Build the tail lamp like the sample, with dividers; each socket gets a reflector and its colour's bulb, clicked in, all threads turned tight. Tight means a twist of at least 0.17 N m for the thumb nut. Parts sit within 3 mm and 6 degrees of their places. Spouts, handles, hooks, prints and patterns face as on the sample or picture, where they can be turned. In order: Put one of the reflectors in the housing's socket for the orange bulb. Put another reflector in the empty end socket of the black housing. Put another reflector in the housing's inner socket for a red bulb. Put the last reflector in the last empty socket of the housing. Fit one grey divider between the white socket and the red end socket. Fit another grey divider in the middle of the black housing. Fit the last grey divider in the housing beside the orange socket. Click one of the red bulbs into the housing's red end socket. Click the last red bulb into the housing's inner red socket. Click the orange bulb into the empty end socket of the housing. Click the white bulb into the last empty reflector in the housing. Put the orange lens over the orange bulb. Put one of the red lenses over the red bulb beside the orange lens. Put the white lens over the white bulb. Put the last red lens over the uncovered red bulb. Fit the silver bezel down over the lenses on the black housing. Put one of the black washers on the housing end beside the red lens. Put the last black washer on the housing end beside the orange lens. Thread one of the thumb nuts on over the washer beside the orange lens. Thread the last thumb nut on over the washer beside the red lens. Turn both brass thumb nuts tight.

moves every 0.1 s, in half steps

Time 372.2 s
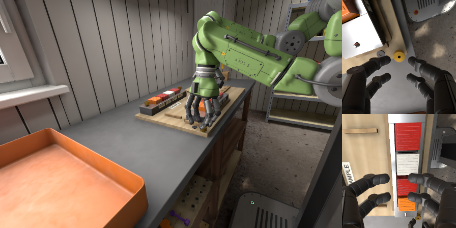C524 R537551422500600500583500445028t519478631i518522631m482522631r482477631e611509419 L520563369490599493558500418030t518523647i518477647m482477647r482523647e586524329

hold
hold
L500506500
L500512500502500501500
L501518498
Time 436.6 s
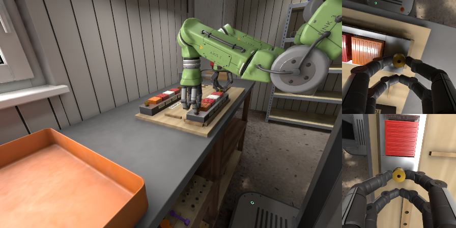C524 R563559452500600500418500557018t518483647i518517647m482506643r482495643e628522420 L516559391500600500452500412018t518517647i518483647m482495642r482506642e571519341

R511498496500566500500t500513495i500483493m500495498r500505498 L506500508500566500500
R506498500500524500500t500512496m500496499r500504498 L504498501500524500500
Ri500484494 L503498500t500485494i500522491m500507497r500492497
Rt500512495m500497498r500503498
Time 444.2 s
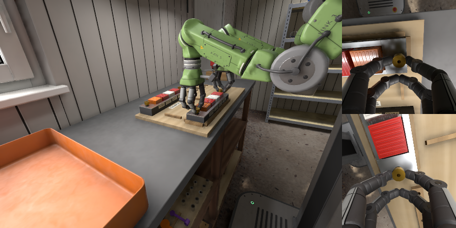C524 R564559452500600500431500572018t519483647i518517647m482506642r482494643e629523419 L517559392500600500436500424018t519517647i518483646m482495642r482506642e571519341

Rt500515494m500492496r500508496
Ri500480492m500493497r500507497
R500498500500498500500t500511496i500485495m500494498r500505498 L501498498500498500500t499488495i500516494m500507497r500493497
R500498500500496500500t500504498i500495498m500498499r500502499 L501498498500496500500t500496498i500505498m500502499r500498499
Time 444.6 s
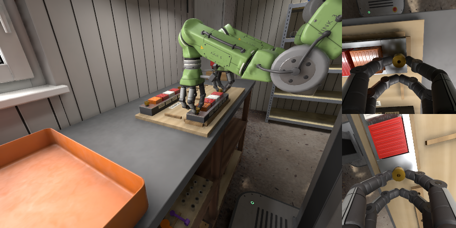C524 R564559452500600500430500572019t518483647i518517647m482506643r482494643e629523419 L517559392500600500436500423018t519517647i518482646m482495642r482507642e571519341

R502500501500492500500t500499500i500501500m500501500r500499500 L501498498500490500500t500501500i500499500m500499500r500501500
R500500503500482500500t500499500i500501500r500499500 L500498497500480500500t500501500i500499500m500499500r500501500
R497498503500466500500t500499500i500502500m500502500r500498500 L498498496500466500500t500501500i500499500m500498500r500502500
R492500503500434500500t500498500i500502500m500502500r500498500 L498498490500434500500t500502500i500498500m500498500r500502500
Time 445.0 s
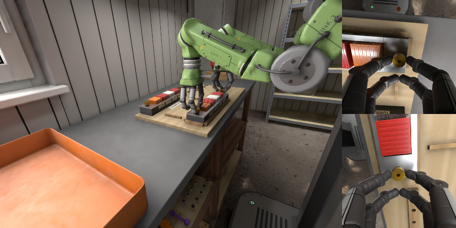C524 R563559453500600500417500555023t519480647i518519647m482508643r482492643e628522420 L516559391500600500454500411023t519519647i518480647m482493643r482509643e571519341

R488500505500402500500t500497500i500504500m500504500r500496500 L497500485500404500500t500504500i500497500m500497500r500503500
R486498504500388500500t500497500i500503500r500497500 L500500482500390500500m500497500
R486498498500386500500t500499500i500501500m500507502r500493502 L503498481500386500500t500501500i500499500m500492502r500507502
R485498493500386500500m500508503r500491503 L507498482500386500500m500490503r500508503
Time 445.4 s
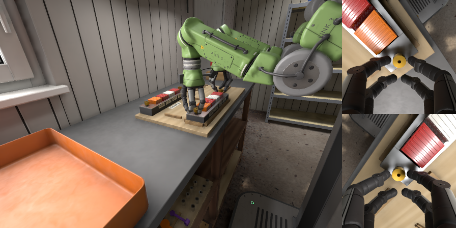C524 R560559453500600500401500486029t519477647i518522647m482512643r482489643e625521421 L516559388500600500524500403029t519523647i518478647m482489643r482512643e572521340

R487498491500386500500m500508503r500491503 L509500484500386500500m500490503r500508503
R488498490500386500500m500506502 L513500485500386500500r500506502
R489500488500394500500m500504501r500496501 L515500489500394500500m500496501
R495498490499434502500 L510500495500432500500r500503501
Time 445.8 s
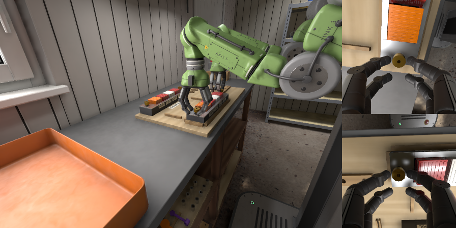C524 R557559451500600500449500414028t519478647i518522647m482520646r482480646e624519421 L518559385500600500591500458028t519522647i518478647m482480646r482520646e574522338

R501498496499476502500 L504498498
R503500500500496500500
hold
Rt500504499i500496499m500498500r500503500 Lt500496499i500503500m500502500r500497500
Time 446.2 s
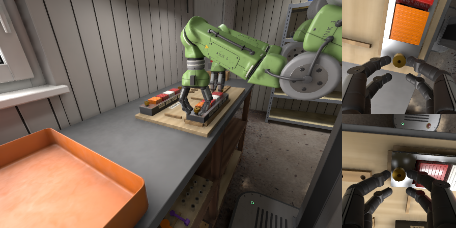C524 R557559451500600500453500412028t519478647i518522647m482521646r482479647e624519421 L518559385500600500593500462028t519522647i518478647m482479646r482521647e574522338

R501498498500504500500t500506499i500494499m500496500r500505500 L501500498500502500500t500494499i500505500m500504500r500495500
R501498498500506500500t500506500i500494500m500495500 L501500498500506500500t500494500i500505500
R503498500500508500500t500505500i500500501m500495500r500505500 L500500500500508500500t499500500i500505500m500504500r500495500
R503500500500508500500t500503499i500496499m500497499r500504499 L500498500500508500500t500499500i500502500m500500501r500499500
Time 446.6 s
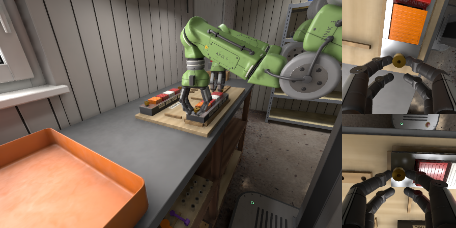C524 R557559451500600500449500414021t519482647i518519647m482516646r482484647e624519421 L518559385500600500591500459021t518519647i518481647m482483646r482516647e574522338

R502500501500516500500t500508496i500487495m500490496r500511496 L500500500500516500500t500494497i500509496m500507497r500492497
R503500503500530500500t500513494i500479491m500483492r500517492 L497500500500530500500t500487495i500517493m500515494r500485494
R508500507502564501500t500515493i500478490m500483492r500516492 L493500505500562500500t500484493i500522490m500520491r500481491
R513498509502596501500t500516494i500477491m500488495r500512495 L491498511500596500500t500485494m500514494
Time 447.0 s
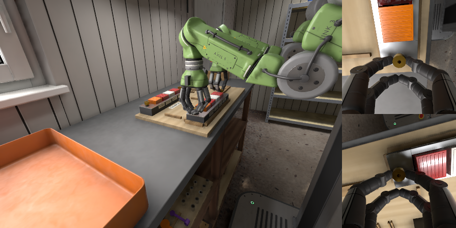C524 R558559452500600500422500438018t519483646i518517646m482506642r482495642e624520421 L517559386500600500571500429018t519517646i518483646m482494642r482505642e573522339

R516498509500610500500i500478491 L491498513500612500500t500484494i500522491r500490495
R517498504500614500500 L495498515500614500500
R518498500500614500500 L497498516502614501500r500491496
R518500497500614500500 L501498517502614501500
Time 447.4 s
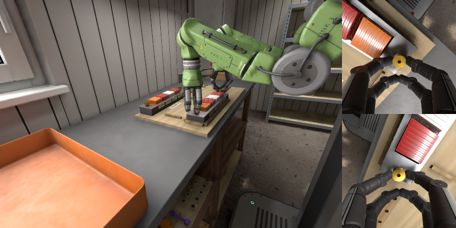C524 R561559453500600500402500518018t519483646i518517646m482506643r482495643e626521420 L516559389500600500492500400018t519517646i518483646m482494642r482505642e571520341

R518500494500614500500 L505498515500614500500
R515500492500606500500 L508498515500606500500
R510500495500568500500 L506498508500566500500
L503498503500524500500
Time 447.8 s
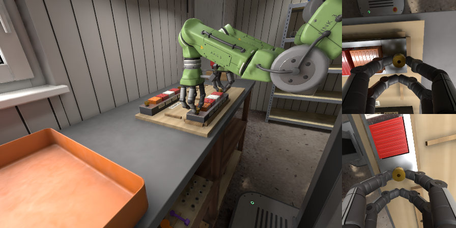C524 R564559452500600500431500572018t519483646i518517646m482506643r482495643e628523419 L517559392500600500436500423018t519517646i518483646m482494642r482505642e571519341

hold
hold
R502500501500496500500t500512496i500484494m500493497r500507497 L501498498500494500500t500488496i500517494m500507497r500493497
R502498501500490500500t500504499i500494498m500498499r500502499 L501498498500490500500t500496499i500506498m500502499r500498499
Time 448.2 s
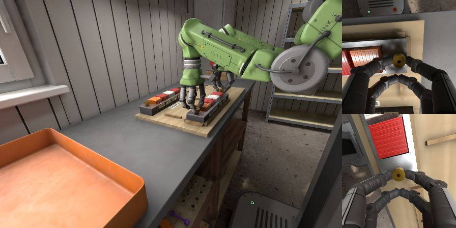C524 R564559452500600500429500571018t519483647i518517646m482506643r482495643e628523419 L517559391500600500437500422018t519517647i518482647m482494642r482505642e571519342

R499500502500480500500t500499500i500501500m500501500r500499500 L500500497500482500500t500501500i500499500m500499500r500501500
R497500503500466500500i500501500m500501500r500499500 L500500494500466500500t500501500i500499500m500499500r500501500
R493500505500434500500t500499500i500502500m500502500r500498500 L498498490500434500500t500502500i500498500m500498500r500502500
R488500505500402500500t500498500i500502500m500502500r500498500 L496498486500402500500t500502500i500498500m500498500r500502500
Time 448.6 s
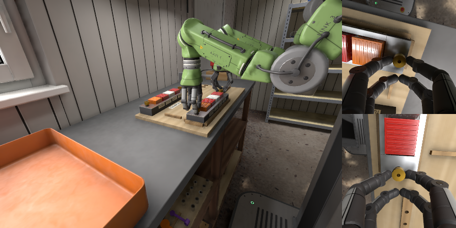C524 R562559453501600500408501539023t519481647i518519647m482508643r482493643e627522420 L516559390500600500471500404023t519520647i518480647m482492643r482507643e571519341

R485498503500388500500t500496500i500504500m500503500r500496500 L499500483500388500500t500503499i500497500m500497500r500503500
R484498500500386500500t500496499m500503500r500497500 L503500481502386501500
R485498495500386500500t500499500i500501500m500507502r500492502 L506498481500386500500i500499500m500496501r500504501
R487498491499386502500t500501500m500508503r500491503 L510498482500386500500t500499500m500493502r500508502
